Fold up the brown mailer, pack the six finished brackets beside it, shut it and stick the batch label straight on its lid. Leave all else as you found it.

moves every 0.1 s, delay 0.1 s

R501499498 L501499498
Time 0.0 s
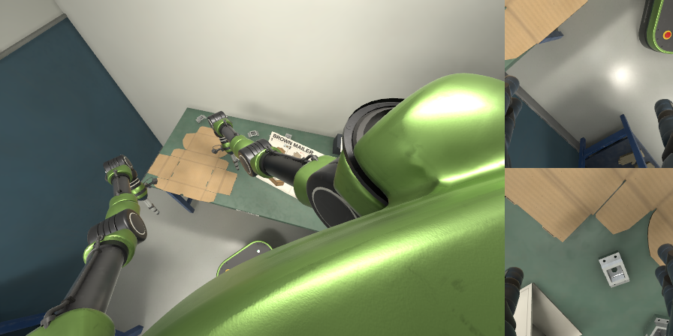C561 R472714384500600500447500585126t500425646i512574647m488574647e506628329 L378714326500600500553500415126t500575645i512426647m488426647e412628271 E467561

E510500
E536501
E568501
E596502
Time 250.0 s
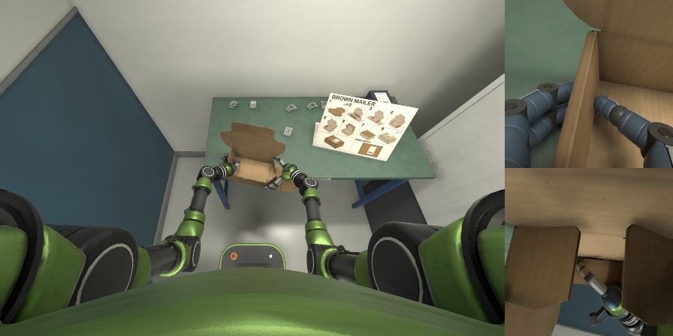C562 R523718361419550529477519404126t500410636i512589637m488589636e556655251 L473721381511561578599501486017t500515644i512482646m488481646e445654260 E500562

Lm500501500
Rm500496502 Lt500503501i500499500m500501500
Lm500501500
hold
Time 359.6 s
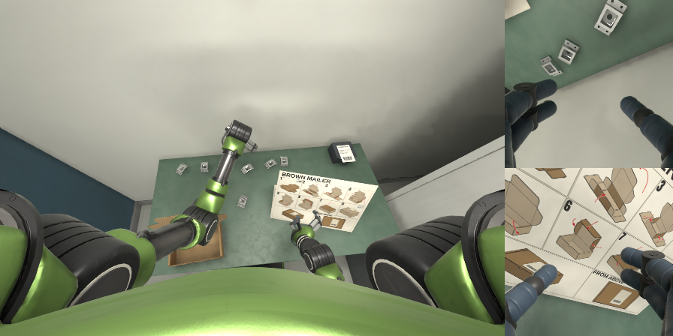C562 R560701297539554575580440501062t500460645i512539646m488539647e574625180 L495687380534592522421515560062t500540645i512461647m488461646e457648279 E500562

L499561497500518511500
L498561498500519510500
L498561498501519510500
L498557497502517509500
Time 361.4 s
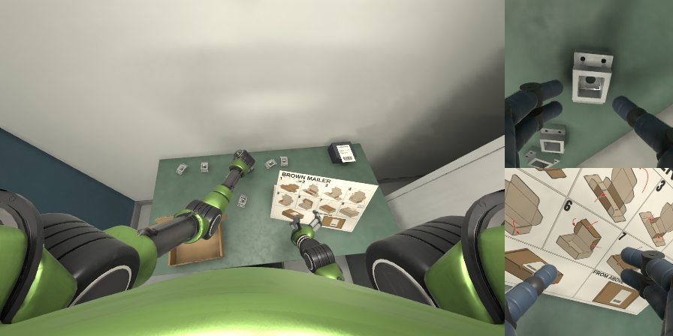C562 R560701297539553575580440501062t500460645i512539646m488539647e574625180 L494734379520597513444500583046t500531644i512468646m488468646e460646284 E500562

L500514499
L500508499
L500503499
hold
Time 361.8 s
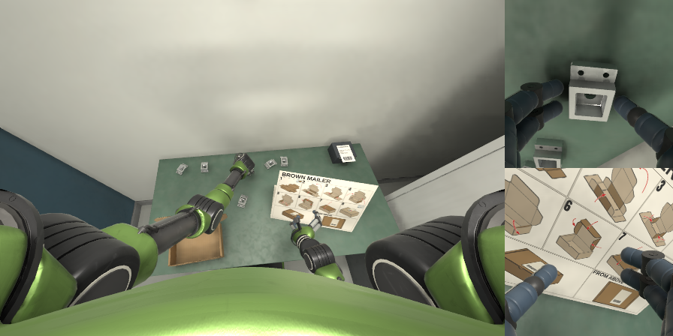C562 R560701297539553575580440501062t500460645i512539646m488539647e574625180 L494740379520597513444500583049t500533645i512467647m488467647e462644288 E500562

Lt500496500i500505500m500504500
Lt500495500m500505500
Lt500495500i500506500m500505500
Lt500495500i500506500m500505500
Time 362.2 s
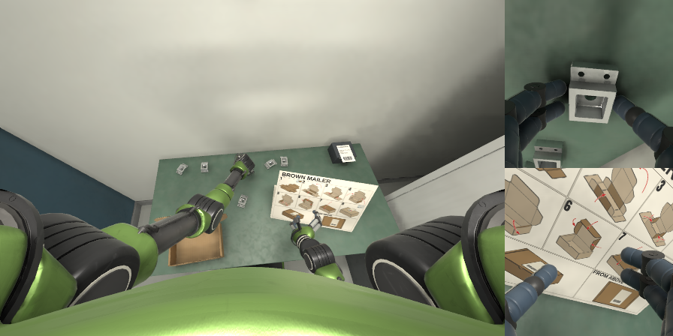C562 R560701297539553575580440501062t500460645i512539646m488539647e574625180 L494741379520597514444500583043t500530646i512471647m488470647e462644288 E500562

Lt500495500i500506500m500505500
Lt500499500i500506500m500505500
Lt500499500i500502500m500501500
Lt500487496i500510497m500509497
Lt500474490i500518493m500517494
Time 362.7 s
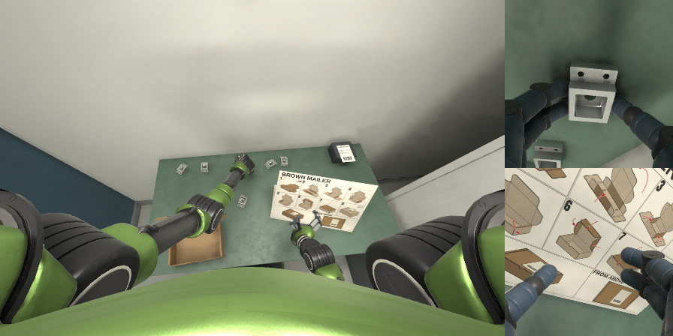C562 R560701297539553575580440501062t500460645i512539646m488539647e574625180 L494740379520597514444500583037t500529646i512475647m488474647e462644288 E500562

Lt500467485i500525490m500524491
Lt500469486
Li500526490m500525491
hold
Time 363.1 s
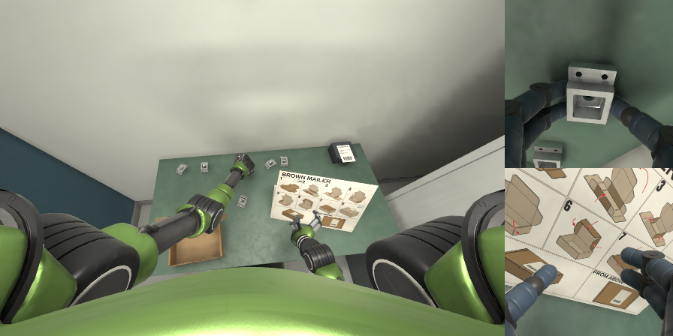C562 R560701297539553575580440501062t500460645i512539646m488539647e574625180 L494741379520597514444500583033t500525644i512475647m488475646e462644288 E500562

hold
hold
hold
L499499500
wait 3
L499492499
L499484499
L499472499
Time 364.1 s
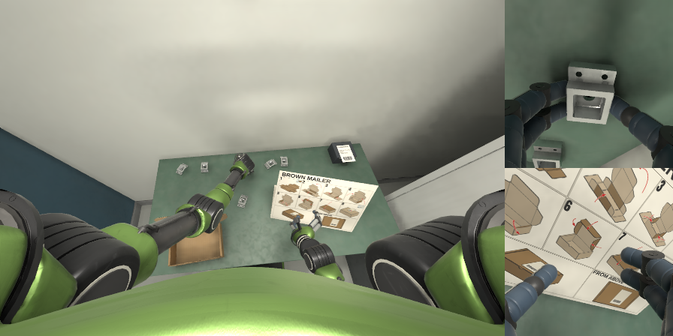C562 R560701297539553575580440501062t500460645i512539646m488539647e574625180 L494740379520597514444500583033t500525644i512475647m488475646e462644287 E500562

L501465496500499500500
L505468478499496499500
L509476458498492498500
L506486442496488499500
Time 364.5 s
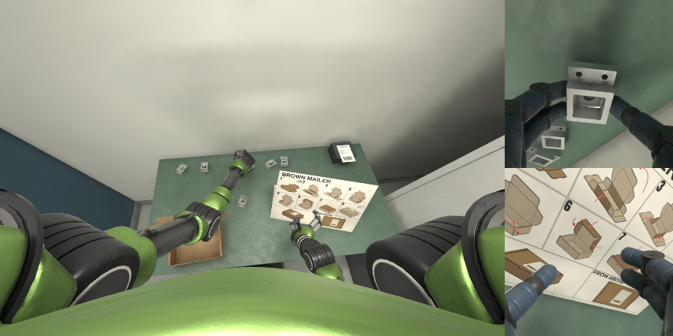C562 R560701297539553575580440501062t500460645i512539646m488539647e574625180 L494730377520597514443500582033t500525644i512475647m488475646e459648281 E500562

L502490436496486499500
L498492434496485500500
L497493433496485501500
L497492434496485501500
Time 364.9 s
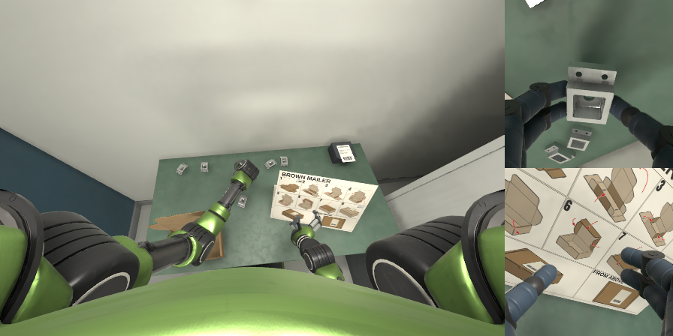C562 R560701297539553575580440501062t500460645i512539646m488539647e574625180 L495726357519597513431504573033t500525644i512475647m488475646e454653264 E500562

L499491434497486501500
L501489435498486500500
L504488435499487499500
L505487435499487498500
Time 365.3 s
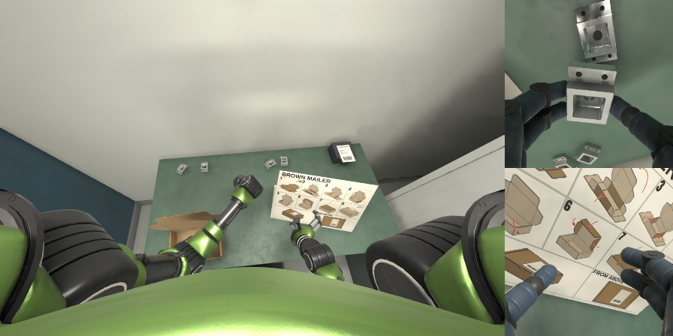C562 R560701297539553575580440501062t500460645i512539646m488539647e574625180 L495722332516598513419505558033t500525644i512475647m488475646e444655248 E500562

L505486435500488497500
L503485435500489497500
L501485436500490496500
L495485437499490495500
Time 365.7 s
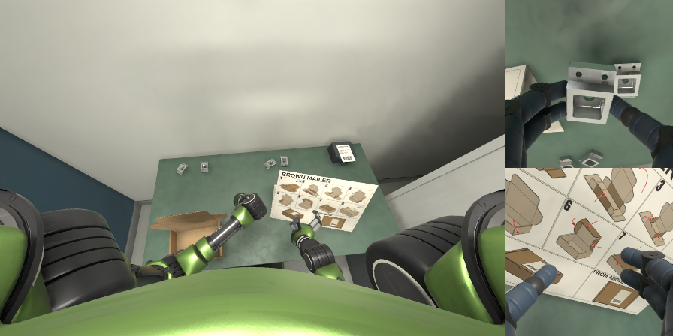C562 R560701297539553575580440501062t500460645i512539646m488539647e574625181 L496718313517597516412507548033t500525644i512475647m488475646e436654241 E500562

L489485438498490495500
L477487442497489496500
L466489448496488496500
L454494459496486498500t500471488
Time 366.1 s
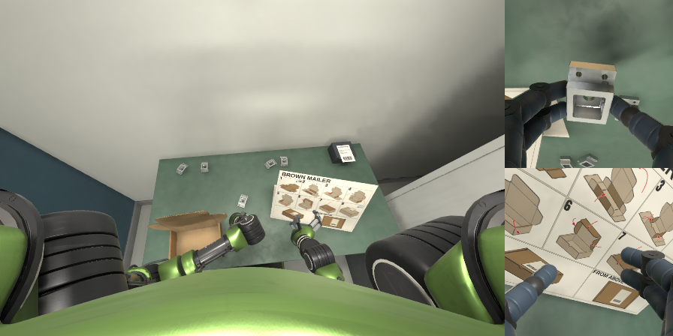C562 R560701297539553575580440501062t500460645i512539646m488539647e574625181 L493713292520596518408512537033t500525644i512475647m488475646e422651237 E500562

L445498471496485499500
L439504483497483502500
L437508492498481504500
L437511499500480506500
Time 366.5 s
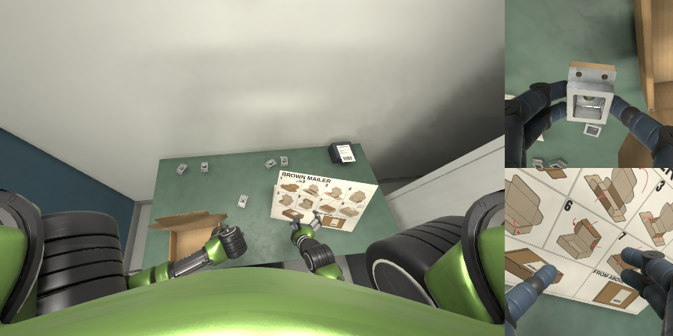C562 R560701297539553575580440501062t500460645i512539646m488539647e575625181 L476711280518597517403515520033t500525644i512475647m488475646e406644229 E500562

L437513502502480508500
L438515503504480510500
L441515502504482511500
L459511502503487508500
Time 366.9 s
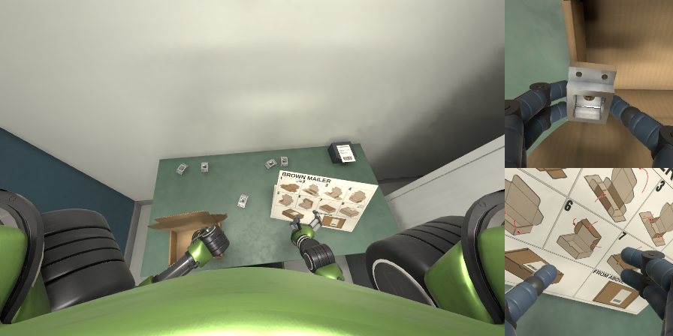C562 R560701297539553575580440501062t500460645i512539646m488539647e575625181 L454716281506598521400507496033t500525644i512475647m488475646e406639214 E500562

L478505501
hold
hold
hold
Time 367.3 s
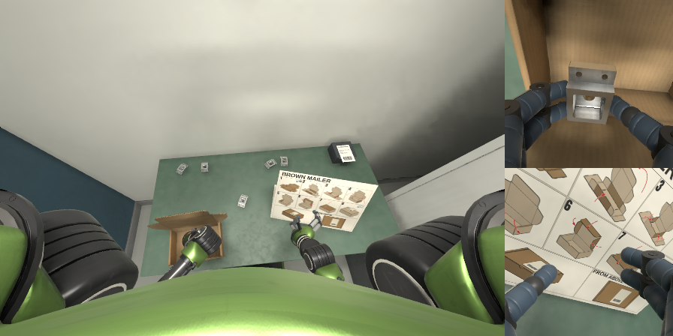C562 R560701297539553575580440501062t500460645i512539646m488539647e575625181 L443718281497597524401501485033t500525644i512475647m488475646e411638207 E500562

hold
hold
hold
L501501502
hold
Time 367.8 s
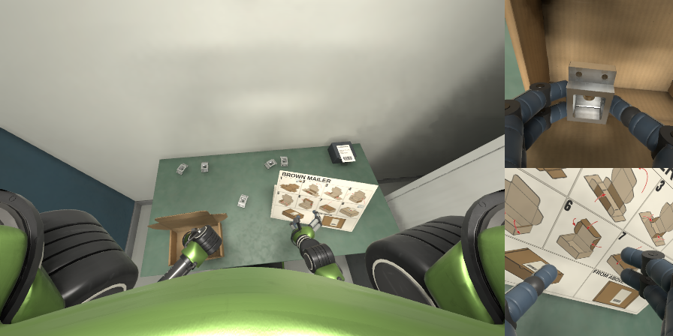C562 R560701297539553575580440501062t500460645i512539646m488539647e575625181 L443718281497597524401500485033t500525644i512475647m488475646e411638207 E500562

hold
hold
hold
L500516504
L499531508
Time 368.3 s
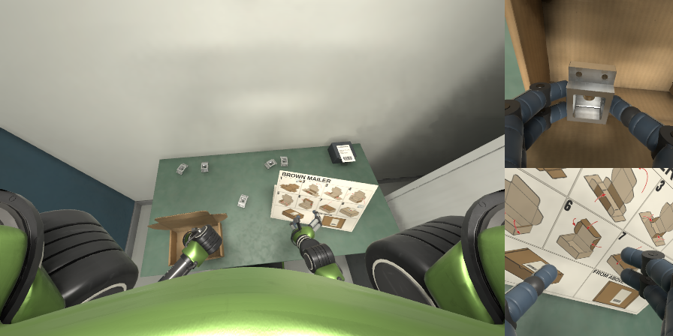C562 R560701297539553575580440501062t500460645i512539646m488539647e575625181 L443719282497597524401500485033t500525644i512475647m488475646e412638207 E500562

L499541510
L499539508
L499535506
L499530505
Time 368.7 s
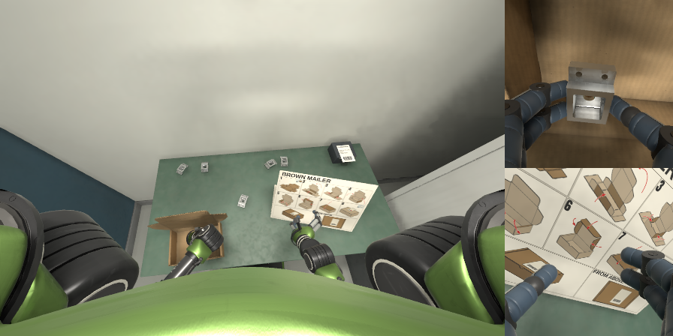C562 R560701297539553575580440501062t500460645i512539646m488539647e575625181 L443730285497597524401500485033t500525644i512475647m488475646e417642209 E500562

L499523504
L499516503t500478492i500521492m500520493
L499509501t500492498i500507498m500507498
L500504500t500501500i500499500m500499500
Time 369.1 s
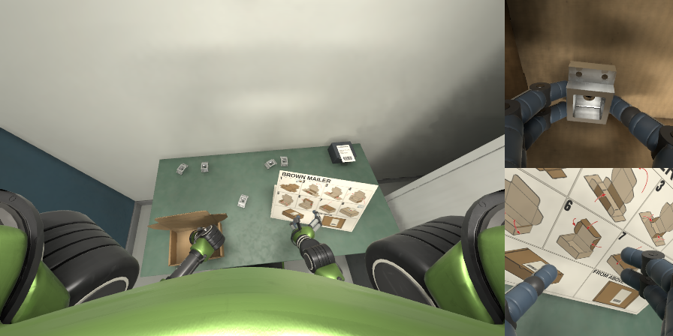C562 R560701297539553575580440501062t500460645i512539646m488539647e575625181 L443739286497597524401500485034t500525644i512475647m488475646e421644212 E500562

Lt500502500i500498500m500498500
Lt500502500i500497500m500497500
Lt500503500i500495500m500496500
Lt500506500i500491500m500494500
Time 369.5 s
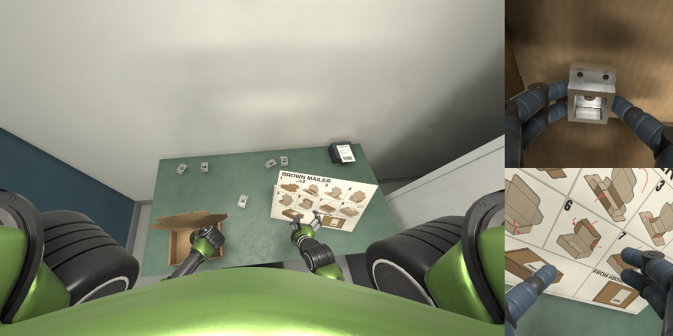C562 R560701297539553575580440501062t500460645i512539646m488539647e575625181 L443740286497597524401500485039t500529645i512473646m488472646e421644212 E500562

Lt500506500i500490500
Lt500504501i500491501
Lt500501501i500493501
hold
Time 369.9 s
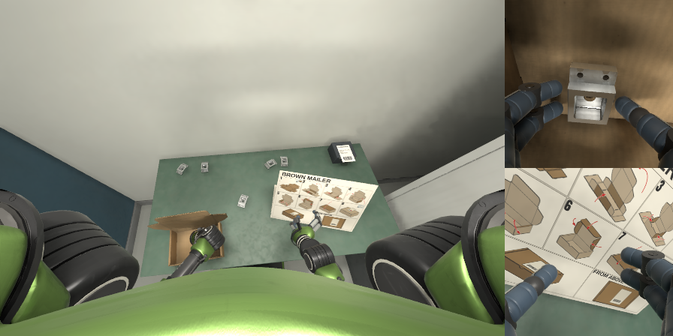C562 R560701297539553575580440501062t500460645i512539646m488539647e575625181 L443740286497597524401500485051t500535646i512465646m488467646e421644212 E500562

hold
L500491500
L500481499t500501500m500499500
L500469497i500501500
L501462494t500502500m500498500
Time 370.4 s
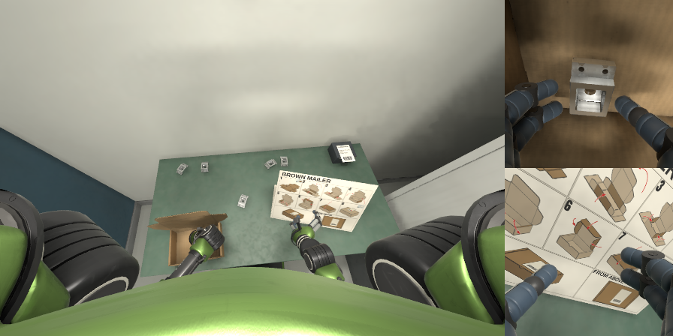C562 R560701297539553575580440501062t500460645i512539646m488539647e575625181 L443736286497597524401500485053t500535646i512462647m488467646e420644211 E500562

L501456492
L504454492500501500500t500505500i500498500m500495500
L521460498500507499500
L540469506500513498500
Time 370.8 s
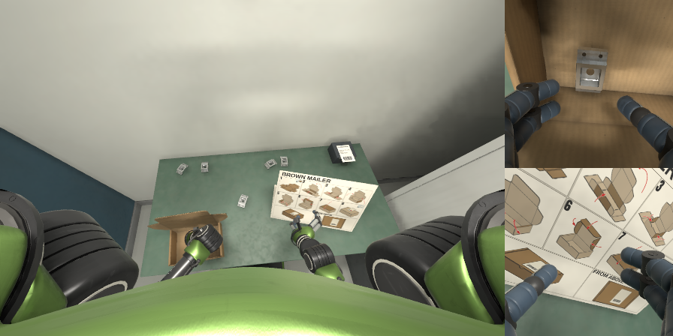C562 R560701297539553575580440501062t500460645i512539646m488539647e575625181 L444722283497597524401500486057t500538646i512463647m488464646e414640208 E500562

L556480511500517496500
L562489512500518495500
L564496510500517494500
L565500508499516493500
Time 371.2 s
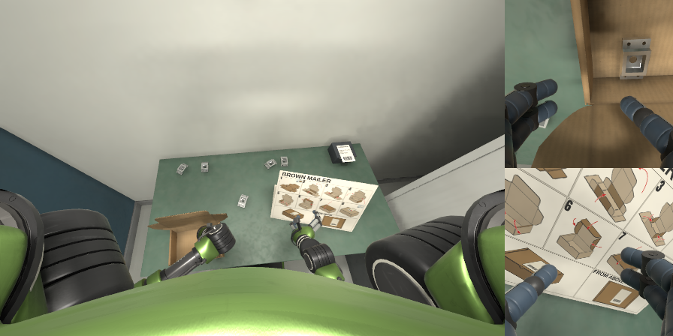C562 R560701297539553575580440501062t500460645i512539646m488539647e575625181 L462715286506597524400505505061t500540646i512462647m488462646e408643220 E500562

L565503508499515493500
L564505510499514493500
L561507517498513494500
L556507527497511496500
